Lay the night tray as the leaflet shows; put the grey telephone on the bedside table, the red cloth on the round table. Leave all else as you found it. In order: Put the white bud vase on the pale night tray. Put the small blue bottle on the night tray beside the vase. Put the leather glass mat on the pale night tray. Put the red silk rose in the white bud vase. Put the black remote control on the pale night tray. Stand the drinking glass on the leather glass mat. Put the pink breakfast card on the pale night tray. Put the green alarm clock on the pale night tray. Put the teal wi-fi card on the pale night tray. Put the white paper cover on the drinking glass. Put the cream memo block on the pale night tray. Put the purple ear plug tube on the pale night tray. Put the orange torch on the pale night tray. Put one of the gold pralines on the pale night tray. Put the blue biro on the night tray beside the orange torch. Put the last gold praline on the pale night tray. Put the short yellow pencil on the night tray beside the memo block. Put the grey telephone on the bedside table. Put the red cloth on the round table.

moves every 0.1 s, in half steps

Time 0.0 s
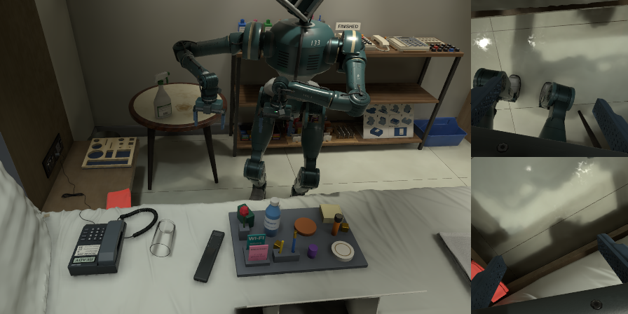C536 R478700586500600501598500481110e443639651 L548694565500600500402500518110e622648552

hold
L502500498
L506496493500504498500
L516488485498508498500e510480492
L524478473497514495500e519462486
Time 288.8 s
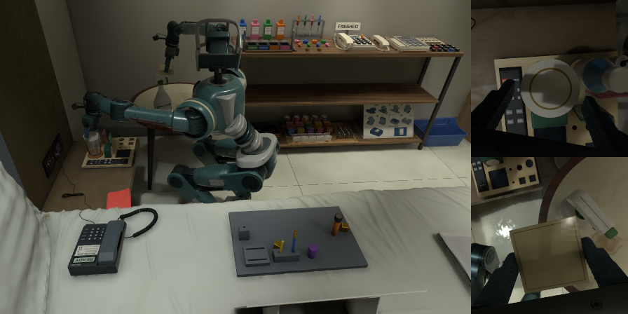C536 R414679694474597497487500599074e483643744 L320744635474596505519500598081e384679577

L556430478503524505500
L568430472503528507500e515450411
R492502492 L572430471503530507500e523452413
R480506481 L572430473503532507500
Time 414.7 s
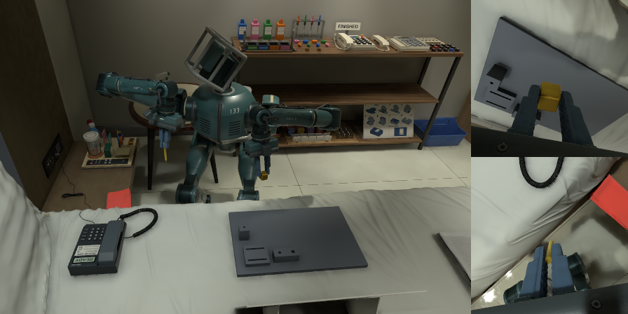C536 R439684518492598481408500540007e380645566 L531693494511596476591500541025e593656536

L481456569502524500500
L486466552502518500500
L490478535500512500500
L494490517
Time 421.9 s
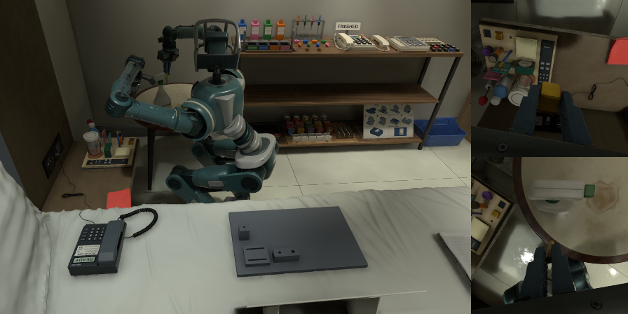C536 R414684695483598513560500580007e474645741 L380697622474597499503500400025e392656548

L475588566500496500500e473524560
L475586566e474530562
L476586564502496500500e478534563
L474586564e480538563
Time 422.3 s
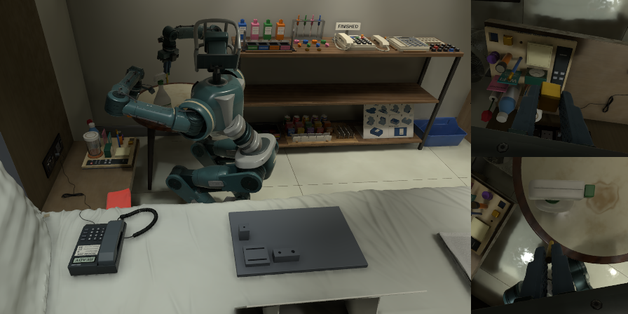C536 R414684695483598513560500580007e474645741 L375714634475597498505499400025e387662562

L474586564502498500500e483540566
L475588566500496500500e487542569
L475588566e491548570
L473586566502496502500e496546573
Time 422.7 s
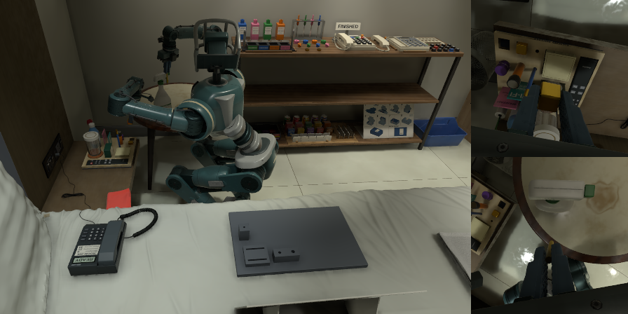C536 R414684695483598513560500580007e474645741 L369733648475597497508499400025e384672577

L474586564
L474586564502496500500
L475588566
L475586566500496500500
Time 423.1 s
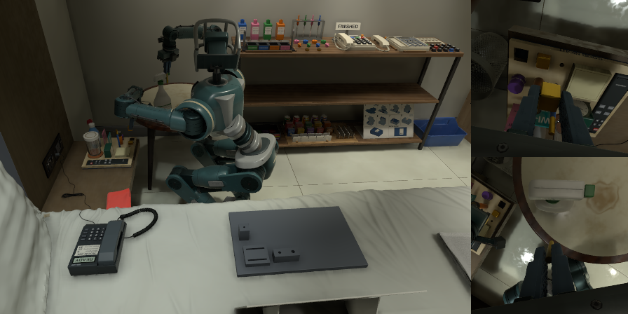C536 R414684695483598513560500580007e474645741 L363754663475597497511500401025e385684592

L476578560
L478570555502498502500
L483552541
L488534526
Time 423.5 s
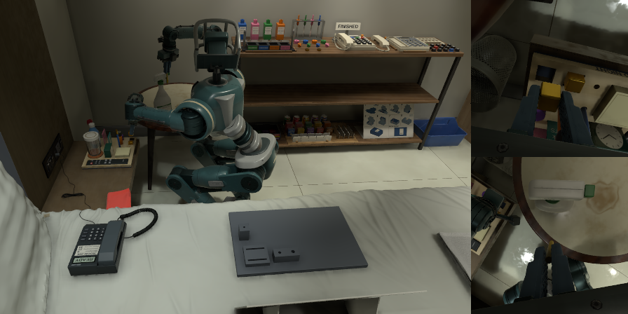C536 R414684695483598513560500580007e474645741 L359768674475597496512500401025e391695606

L493516513
hold
hold
L500498500500498500500
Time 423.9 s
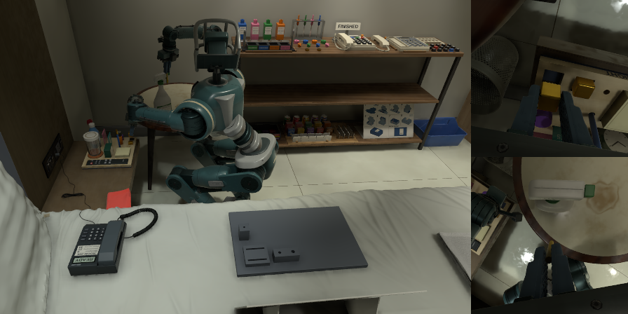C536 R414684695483598513560500580007e474645741 L358771676474597497512500401025e392697608

hold
hold
L500508498500500498500
L501516496501500496500
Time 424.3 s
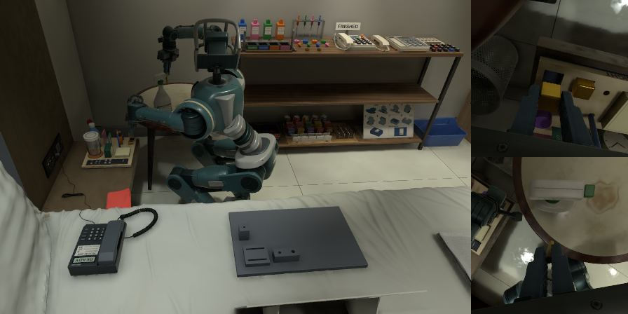C536 R414684695483598512560500580007e474645741 L358772676475597497513500401025e392697609

L503520497501500496500
L502516498
L500510500500500498500
hold
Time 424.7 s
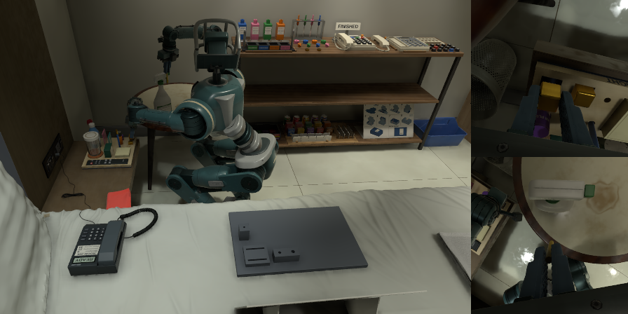C536 R414684695483598512560500580007e474645741 L358775675477597497513500401025e392699608

hold
hold
L502500500
L502502500
L502506500
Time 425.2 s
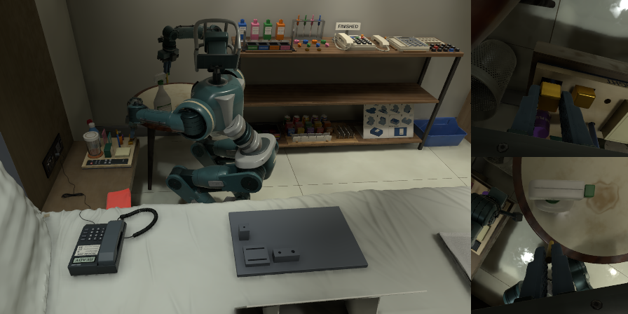C536 R414684695483598512560500580007e474645741 L358775675477597497513500401025e393699609

L500510500
L500512500e503500505
L500514500
L500512500
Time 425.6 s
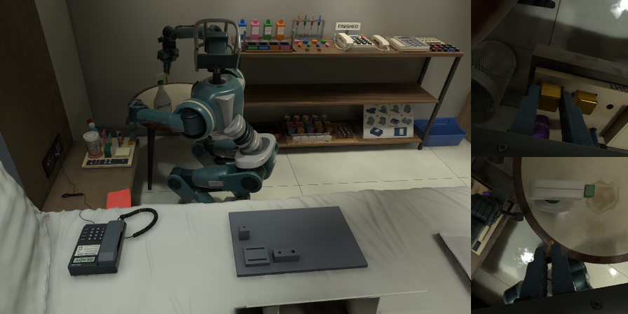C536 R414684695483598513560500580007e474645741 L359778676477597497513500401025e393700609

L500512500
hold
L500502500
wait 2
L500500500500500500505
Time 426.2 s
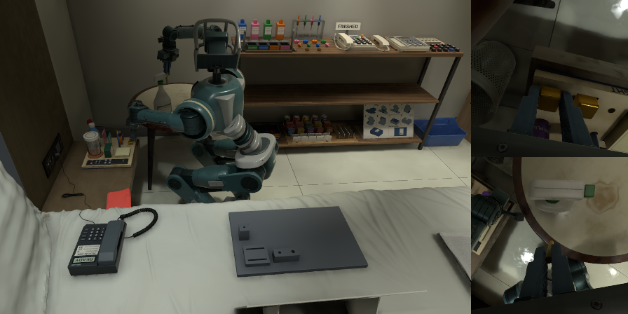C536 R414684695483598512560500580007e474645741 L358779676477597497513500401025e394701610

hold
hold
hold
L500498500
L502492500
